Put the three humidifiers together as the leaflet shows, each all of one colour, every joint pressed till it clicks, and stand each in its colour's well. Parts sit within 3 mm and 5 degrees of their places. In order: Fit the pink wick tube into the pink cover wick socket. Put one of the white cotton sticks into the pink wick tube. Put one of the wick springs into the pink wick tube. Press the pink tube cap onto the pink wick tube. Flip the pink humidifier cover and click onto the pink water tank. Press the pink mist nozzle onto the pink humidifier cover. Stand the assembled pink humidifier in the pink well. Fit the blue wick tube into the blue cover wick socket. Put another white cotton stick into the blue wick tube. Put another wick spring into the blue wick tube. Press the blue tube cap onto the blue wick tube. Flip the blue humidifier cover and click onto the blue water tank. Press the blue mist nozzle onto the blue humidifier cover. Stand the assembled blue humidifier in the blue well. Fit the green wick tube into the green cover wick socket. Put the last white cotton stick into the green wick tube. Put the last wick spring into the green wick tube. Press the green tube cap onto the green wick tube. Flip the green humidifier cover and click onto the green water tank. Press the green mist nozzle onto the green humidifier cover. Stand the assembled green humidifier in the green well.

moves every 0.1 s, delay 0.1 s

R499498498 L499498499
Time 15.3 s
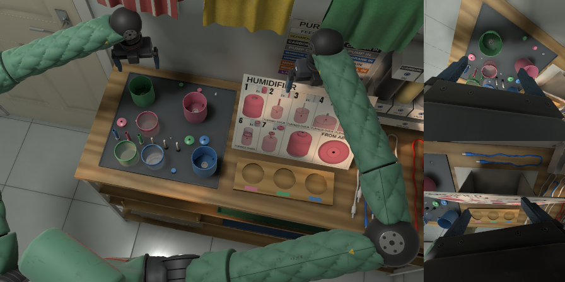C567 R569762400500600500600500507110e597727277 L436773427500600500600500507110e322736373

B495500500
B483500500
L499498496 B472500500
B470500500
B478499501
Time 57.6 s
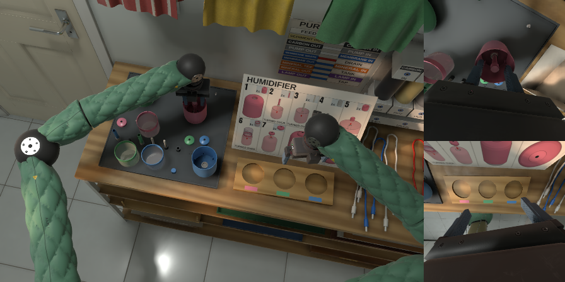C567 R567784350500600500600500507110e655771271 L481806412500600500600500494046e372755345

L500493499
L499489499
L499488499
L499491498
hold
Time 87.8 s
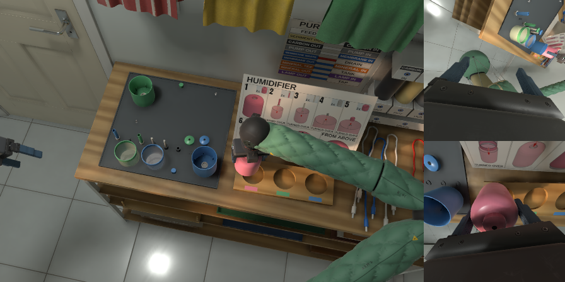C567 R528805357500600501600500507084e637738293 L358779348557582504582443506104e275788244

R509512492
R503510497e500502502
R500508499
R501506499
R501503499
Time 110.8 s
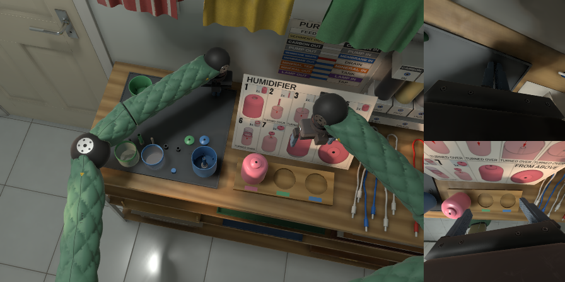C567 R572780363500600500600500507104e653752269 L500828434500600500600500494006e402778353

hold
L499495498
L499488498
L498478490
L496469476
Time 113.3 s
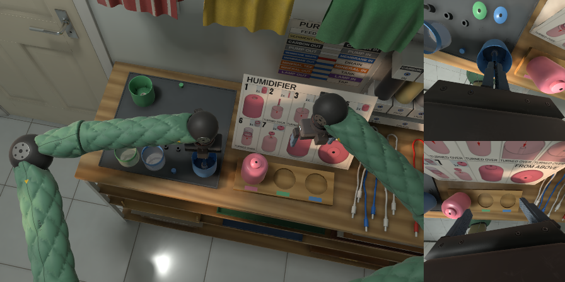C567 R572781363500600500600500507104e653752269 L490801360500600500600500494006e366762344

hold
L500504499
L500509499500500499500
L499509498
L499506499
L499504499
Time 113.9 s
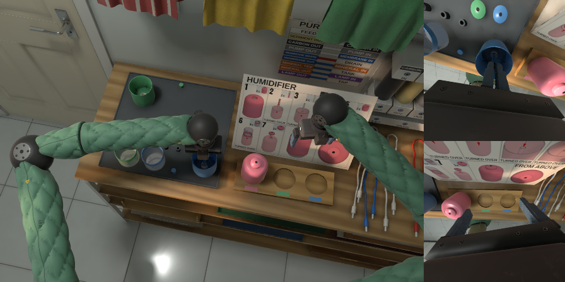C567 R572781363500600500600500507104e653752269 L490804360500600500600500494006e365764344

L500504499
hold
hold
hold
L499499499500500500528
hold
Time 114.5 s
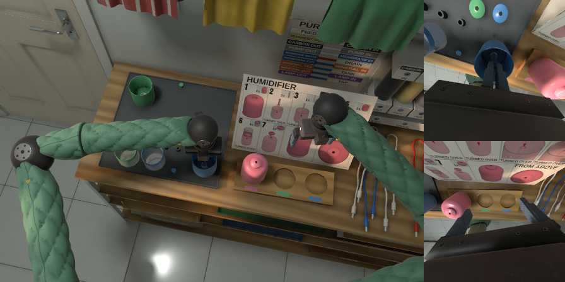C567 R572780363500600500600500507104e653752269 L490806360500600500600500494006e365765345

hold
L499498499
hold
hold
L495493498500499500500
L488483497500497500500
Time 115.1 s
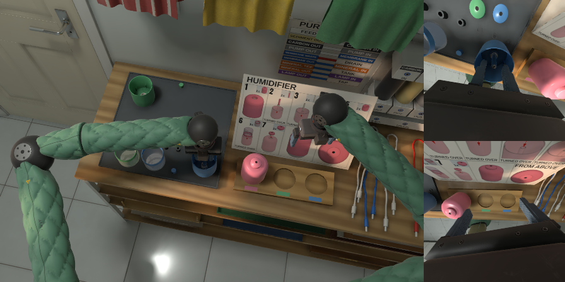C567 R572780363500600500600500507104e653752269 L490806360500600500600500494034e365765345

L474480495500494500500
L458486492500491500500
L447500492500489500500
L448515492500489500500e454511480
L460530494500489500500
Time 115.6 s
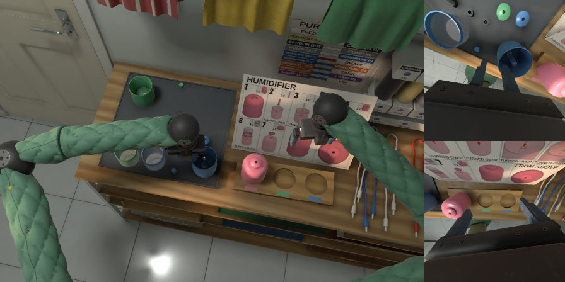C567 R572780363500600501600500507104e653752269 L474801358500600500600500506034e350764338

L477542496500490500500
L491542497499494500500
L496531498
L498515499500499500500
L499506499
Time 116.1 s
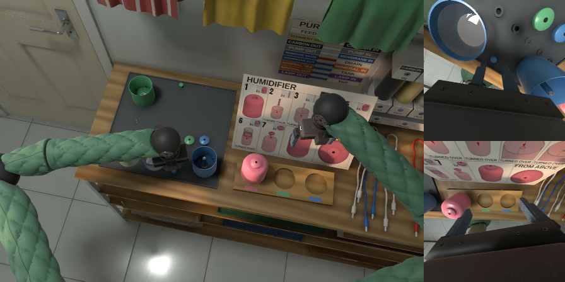C567 R573781363500600500600500507104e653752269 L463819356501600500598500519034e339774334

L499502499
hold
hold
L499498499
hold
L499503499
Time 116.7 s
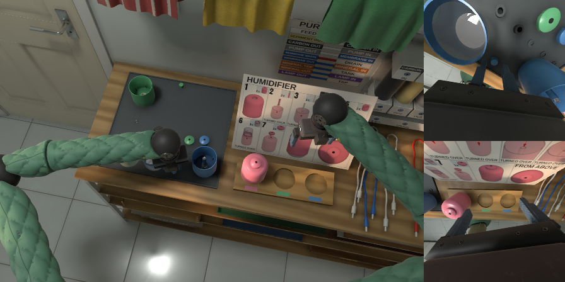C567 R572781363500600500600500507104e653752269 L463821356501600500598500520034e339775334

L500513499
L500517499
L500515499
L499508499
L499503499
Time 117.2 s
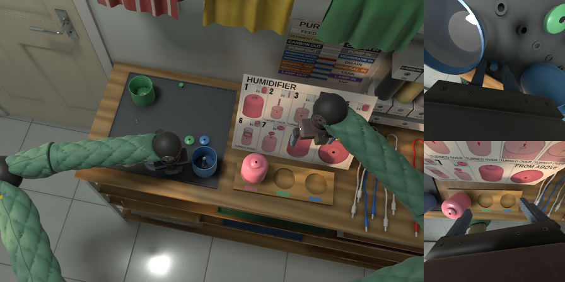C567 R572781363500600500600500507104e653752269 L463828356500600500598500520034e339778334

hold
hold
hold
L499499499500500500466
hold
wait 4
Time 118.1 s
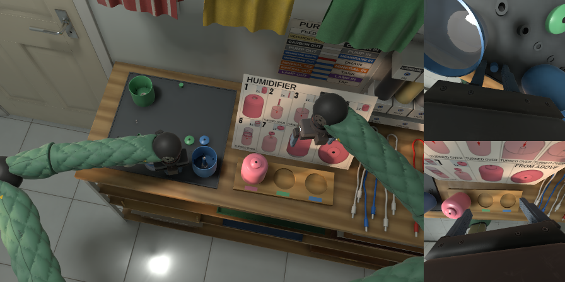C567 R572780363500600500600500507104e653752269 L463828356500600500598500520026e339779334

L500499499
hold
L499495499
L499489499e503492501
L500476499e503486501
L502461499
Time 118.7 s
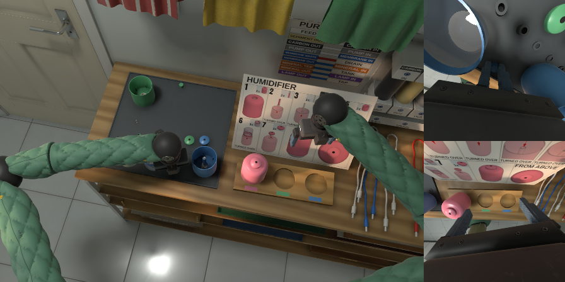C567 R572781363500600500600500507104e653752269 L463827356500600500598500520017e339777334

L507452500
L516451502
L527458503
L538467505
L545477505e548484519
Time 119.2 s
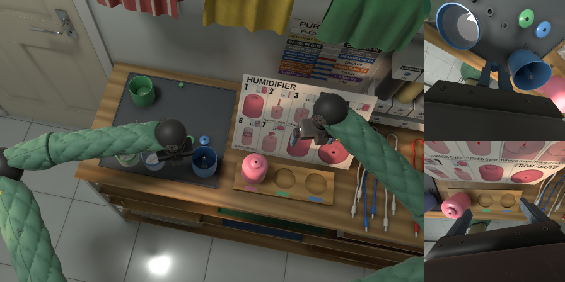C567 R572780363500600501600500507104e653752269 L468807357500600500598500520017e346766337

L547485505
L538493504
L521502502
L506506500
L500505499500500500500
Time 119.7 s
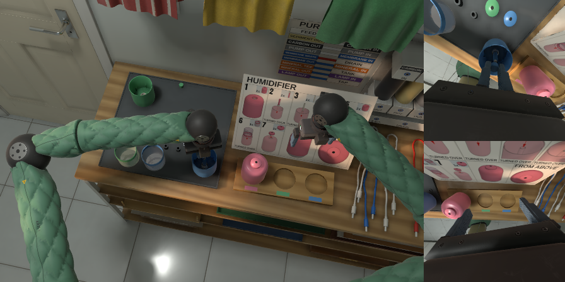C567 R573781363500600500600500507104e653752269 L489799360500600499598500520017e365760344

hold
hold
hold
hold
hold
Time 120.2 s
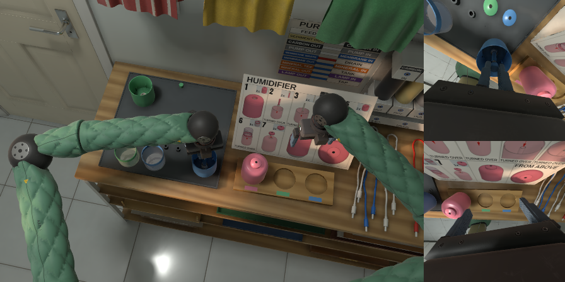C567 R573781363500600501600500507104e653752269 L490801360500600499598500520017e366761344

hold
hold
L498499499
hold
hold
hold
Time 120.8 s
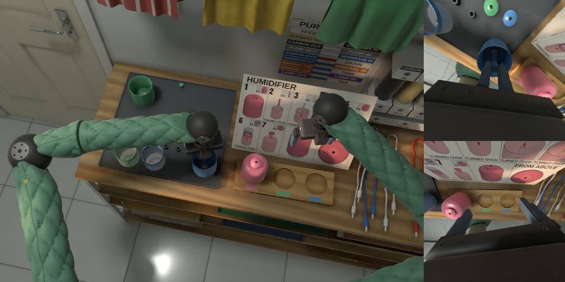C567 R573780363500600500600500507104e653752269 L489801360500600499598500520017e365761344

L499504498
L499510498
L499511499
L500508499
L500507499
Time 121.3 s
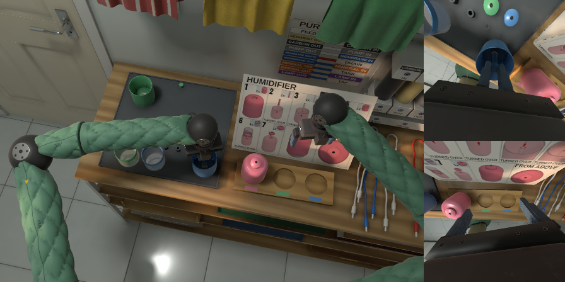C567 R572780363500600500600500507104e653752269 L489805360500600499598500520017e365763344

L499506498
L499506499
L499506499
L499503499500500500500
L499499499
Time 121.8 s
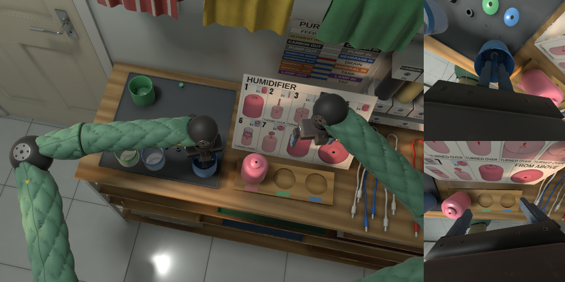C567 R572780363500600501600500507104e653752269 L490807360500600500598500520017e365764344

L499498499
hold
hold
hold
L499498499500500500530
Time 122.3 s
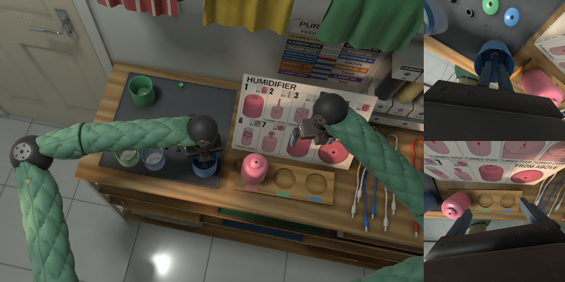C567 R572780363500600500600500507104e653752269 L490807360500600500598500520016e365764344

hold
L499498499
hold
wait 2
L499498499
L499493499
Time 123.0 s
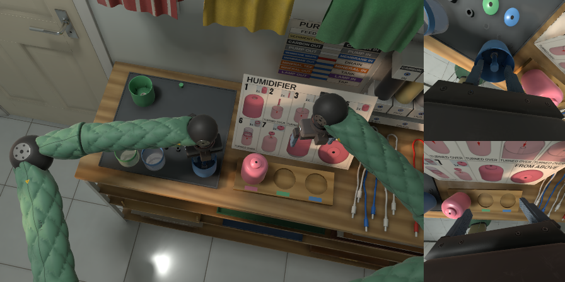C567 R572780363500600501600500507104e653752269 L490806360500600499598500520046e365764344

L499489499501500500500
L499489498
L500492498
L500495499
hold
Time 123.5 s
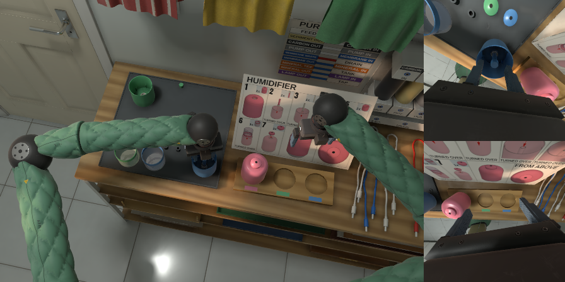C567 R572780363500600501600500507104e653752269 L490803360500600500598500520046e365762344

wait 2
L499499498500500500540
L499499498500500500540
L499499499500500500540
L499498499500500500540
L499498499500500500533
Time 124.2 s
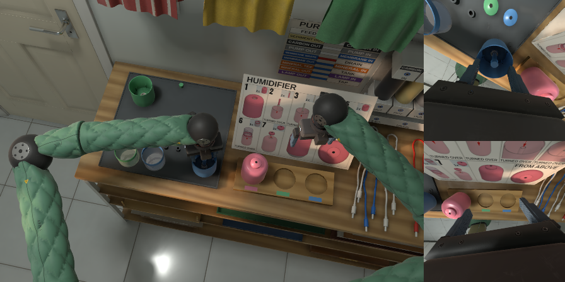C567 R572780363500600501600500507104e653752269 L490803360500600500598500520071e365762344

hold
hold
hold
L499505499
L499517499
L498522499
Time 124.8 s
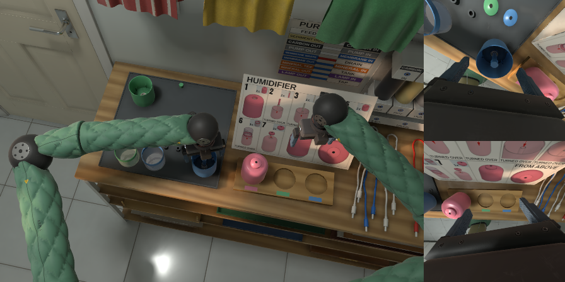C567 R572780363500600501600500507104e653752269 L490803360500600500598500520104e365763344

L498518499e501511502
L499511499e500506501
L500505499
L500502499
hold
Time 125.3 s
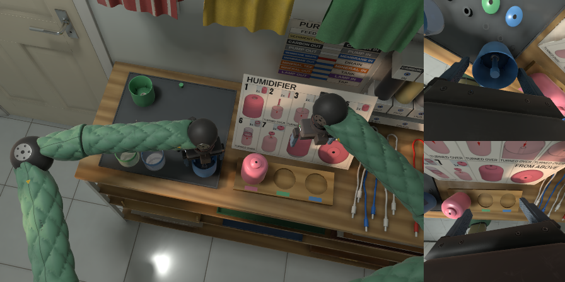C567 R572781363500600500600500507104e653752269 L489812360500600500598500520104e365766345

hold
hold
L499498499500500499460
L499498499500500499460
L499498499500500500460
L499499498500500500460
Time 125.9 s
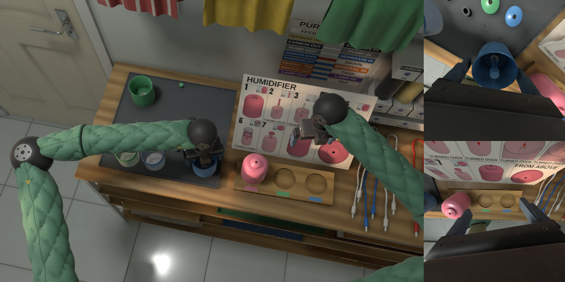C567 R572780363500600500600500507104e653752269 L489812360500600500598500520086e364767344

L499499498500500500490
L499499499500500500490
R494497498499500502500e498496504 L499494499501500500490
R484494498499500507500e497494505 L499486499501500499500
R473491497499500512500e497496506 L498478499501501494500
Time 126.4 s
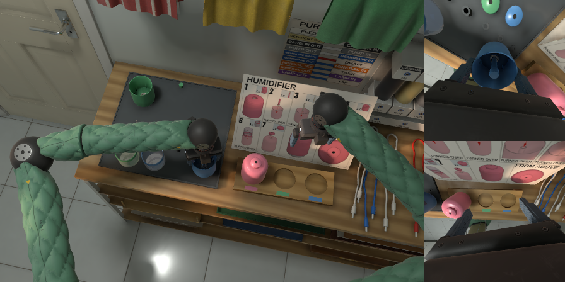C567 R572780363499600500600501507104e653752269 L489812360500600500598500520083e364766344

R464489496499500515500e497498507 L494474498502501487500
R459488496499500517500e497499508 L490472498503501483500
R456486496499500519500e497499508 L487472498503501481500
R457487496498500520500e497500508 L487474497502501480500
R459487495498500519500e497501508 L487476497502501481500
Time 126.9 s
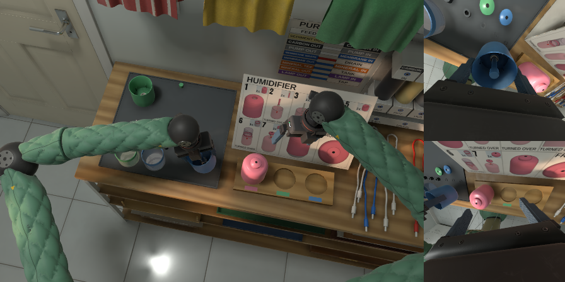C567 R554775362473596498596528507104e651750271 L486799359522597504596478518083e351769340

R459487496499500519500e497502509 L486475497502501481500
R459486496499500519500e497502509 L485474497503502481500
R458486496499500519500e497502510 L484475497503501481500
R457485495498500519500e496501511 L484475496503501480500
R458485495498500519500e497503511 L484474496502501480500
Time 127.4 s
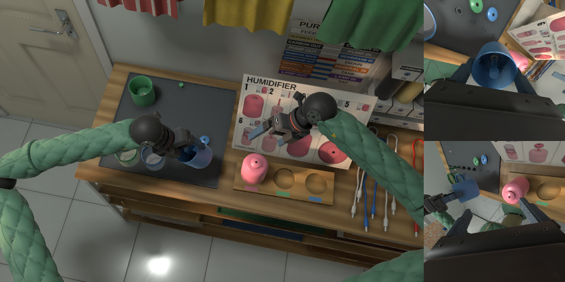C567 R533769360443582496582557506104e650751274 L479787358554584507583446514083e333779330

R459485496499500519500e496504512 L484474497502502481500
R459485496499500520500e496505513 L483474497503502481500
R460485496499500519500e495503514 L484475496503501481500
R460485496498500519500e494503516 L483474496502501480500
R460485496498500519500 L483473496502502480500
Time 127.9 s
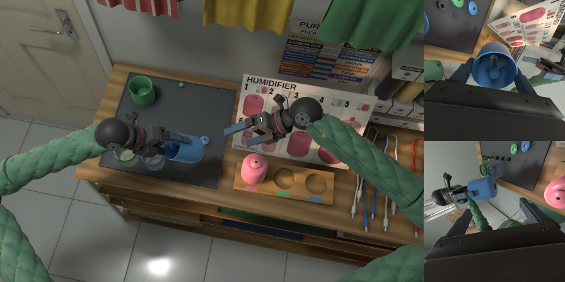C567 R512762359419558494558581504104e649752279 L471774357579561509560420509083e318793319

R461485496499501519500 L482474497503501481500
R461485496499501519500 L482474497503501481500
R461485495499500519500e490509524 L482473496503501481500
R461485496499500519500e488510527 L482473496503502480500
R461486496499500519500 L481473496503502480500
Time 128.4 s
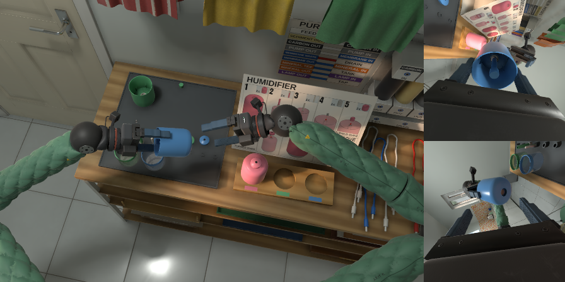C567 R492755357404529493529596502104e646755287 L462761356595530509530405504083e310807309

R463487496499500518500 L481474496502501481500
R471490496499500515500 L485479496502501485500
R481493497499500510500 L490486497502501490500
R490496497499500506500 L495492497501501494500
L498496498500500497500
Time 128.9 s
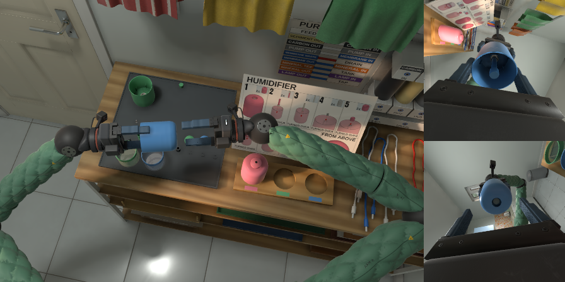C567 R476750356400502493502600500104e640764300 L454750355600502507502400500083e309821303

L500497498
hold
hold
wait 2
R500499499 L500499499
hold
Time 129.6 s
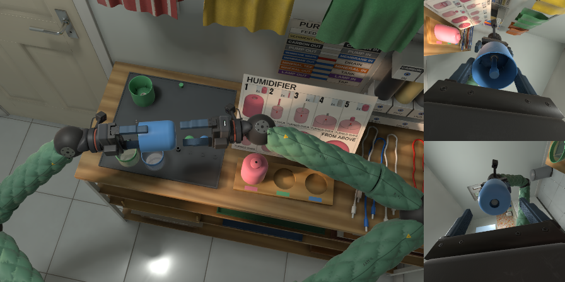C567 R475749356400500493500600499104e640765301 L453749354600500507500400500083e309822302

hold
L500498499
hold
R497498498
R488499498501500500500e492507514
R477499497e486509523
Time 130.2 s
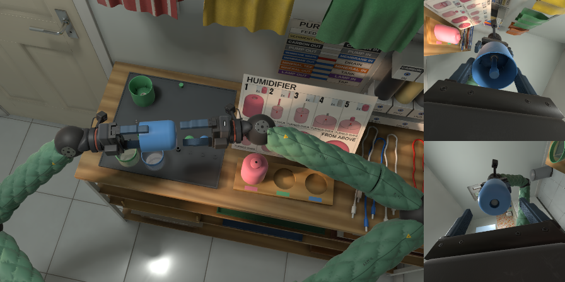C567 R475749356400500493500600499104e640765301 L454749355600500507500400500083e309822303

R465500496e478512533
R459498496e473514538
R465499496e476516533
R479498497e484512521
R492498497500500500500e491508511
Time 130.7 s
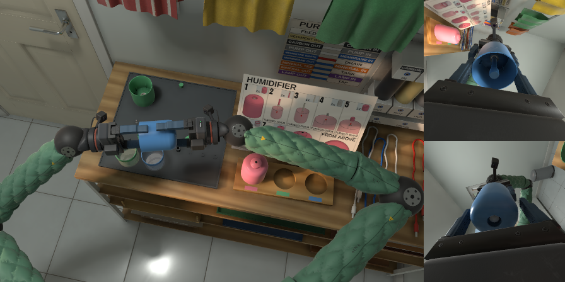C567 R458750355400500493500600500104e630770315 L454750355600500507500400500083e309822303

Re494504506
hold
R499499499
R499499499500500500460
R499499499500500500460
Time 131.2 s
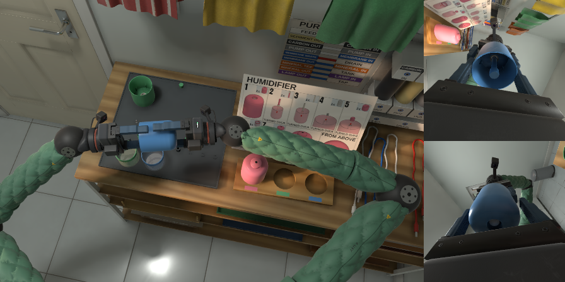C567 R457749355400500493500600500104e628771317 L454749354600500507500400500083e309822303

R500498499500500500460
hold
R500498498500500500460
R500499499500500500490
R500499499500500500490
R500499499500500500490
hold
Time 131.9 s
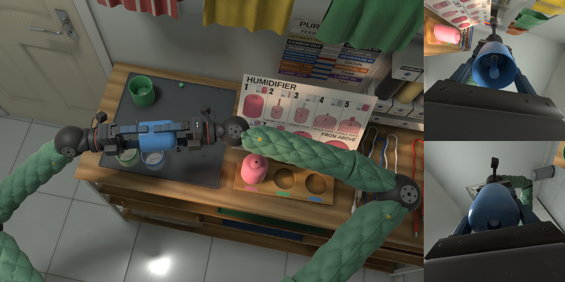C567 R457749355400500493500600500083e628771317 L454749355600500507500400500083e309823303

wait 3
L499498498500500500521
hold
hold
L500499499
hold
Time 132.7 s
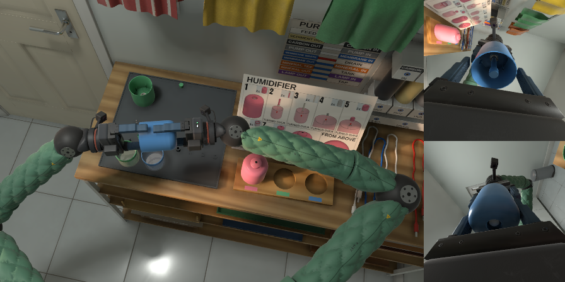C567 R457750355400500493500600500083e628771317 L454749354600500507500400500104e309822303

hold
R502498499501500499500 L497498498
R507499499501500498500 L492498498
R509502500502498494500 L484499497
R507509503504496488500 L477500497500500502500e489504485
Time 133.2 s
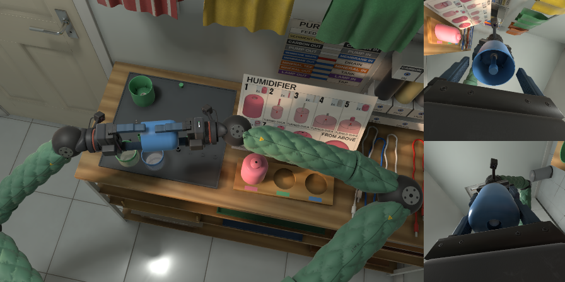C567 R459750355400502493502600501083e629770316 L451749354600500507500400500104e308823302

R502514506506495484500 L473500497500500505500e486497484
R497517507507495482500 L472501497500500508500e486490486
R494517507507496481500 L475504497499500510500e486487487
R493516507507496481500 L475504497499500511500e487485488
R493515506506495481500 L476505496499500512500e488485489
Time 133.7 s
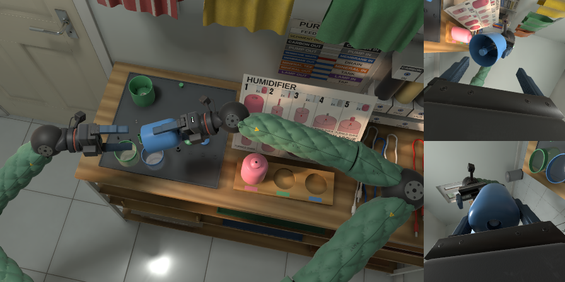C567 R458758359406532486530595512083e626755316 L438751353599512508512401501104e300819293

R493516506506495481500 L476506497499500512500e489486489
R493515506507495481500 L476507498499500512500e489486489
R493515507507495481500 L476508497499501512500e490487489
R493515506507495481500 L476509496500501512500
R494514506506496482500 L477509497500500511500
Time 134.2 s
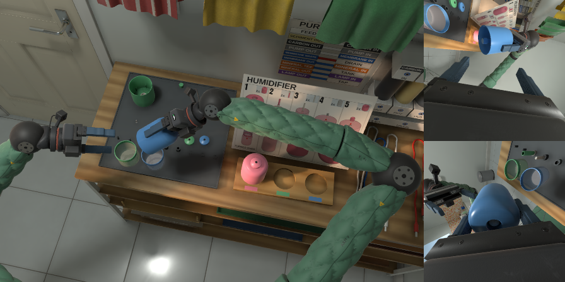C567 R455767363423562483557578526083e614738320 L425755352594532506532405502104e293810286

R495515506506496482500 L478511497499500511500
R495515507507495482500e465474511 L478511498499500512500
R495514507507495482500e463473510 L478511498499500512500
R496514506507495482500e462474510 L478512497499500512500
R497514506507495481500 L479513496499500512500
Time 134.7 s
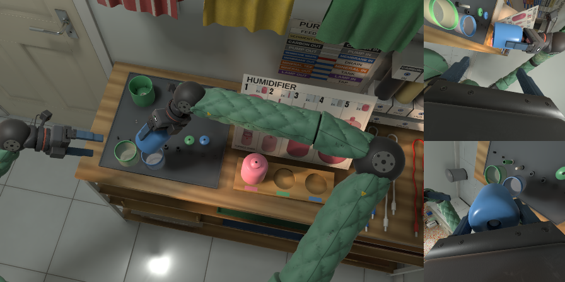C567 R451775366449585486576552539083e598723325 L413762352586551506550414504104e289805280

R497515506507495482500 L479513497499500512500
R498515505506495482500 L479513498499500512500
R499515505506496482500e458480507 L480514498500500511500
R500514505507496482500e458480505 L481515498500500511500
R501514504507495483500e459483505 L480515497499500512500
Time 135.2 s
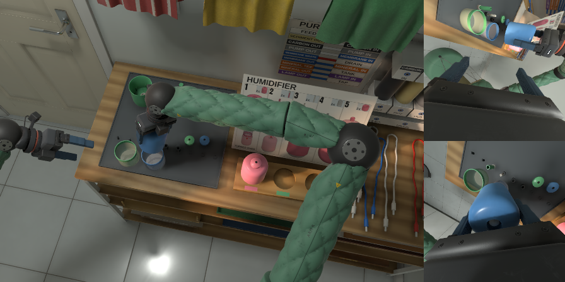C567 R450784370480598493584521550083e579711328 L401770351574567506567426505104e285801275

R502512502506496485500 L480515497499500512500
R502509501504497490500 L481515497499500512500
R502506500502498494500 L485513497499500510500e498495496
R502505499 L489510498500500508500
R502504499 L493506499500500505500
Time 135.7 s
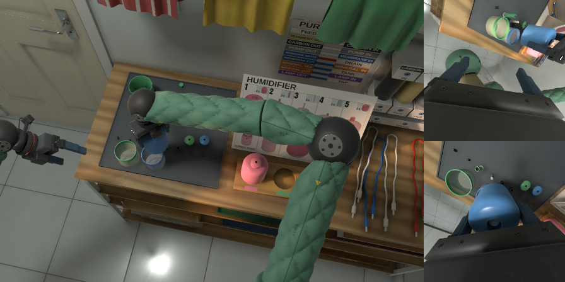C567 R450790371500600500583500556083e566704328 L391778350560580504580440506104e283798271

L497502499
R501499499
hold
hold
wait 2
R503498499 L503498500
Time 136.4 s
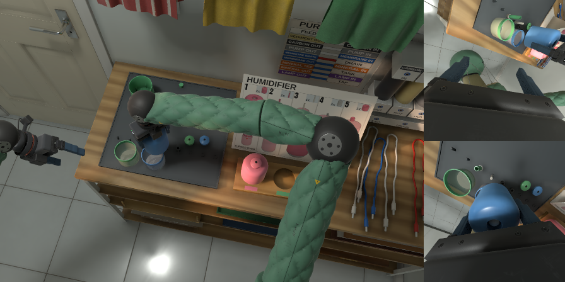C567 R450791371500600500583500556083e566704329 L390779350557582504582442506104e283797269

hold
hold
hold
R494506490
R488514483
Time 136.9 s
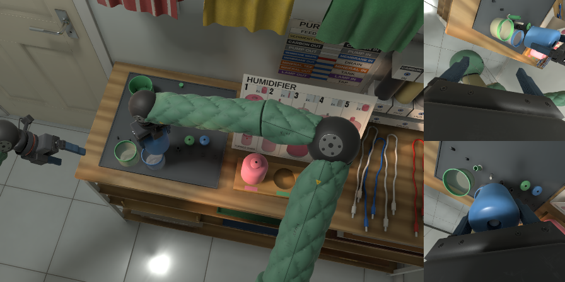C567 R450791371500600500583500556083e566704329 L390779350557582504582442506104e283797270

R488520483e483505509
R493521490e487507509
R498516495e491508509
R501511498
R502511499
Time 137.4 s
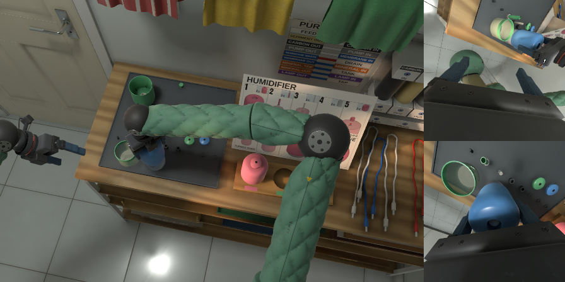C567 R446801365500600500583500556083e561705331 L390779350557582504582442506104e283797270

R501516499
R500521499
R501522499e491511510
R501521499e492510509
R501517499e493510509
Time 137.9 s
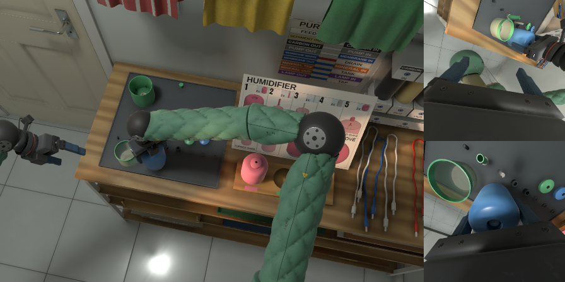C567 R446811365500600500583500556083e560709334 L390779350557582504582442506104e283797270

R501512499e494510509
R501507499
R501506499
R501507499
R501503499
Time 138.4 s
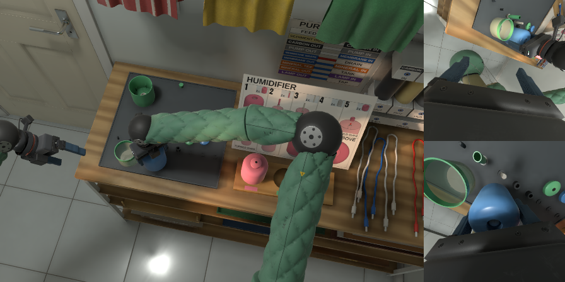C567 R446816365500600500583500556083e559711336 L390779350557582504582442506104e283797270

R501498499
R501497499
hold
R501497498
hold
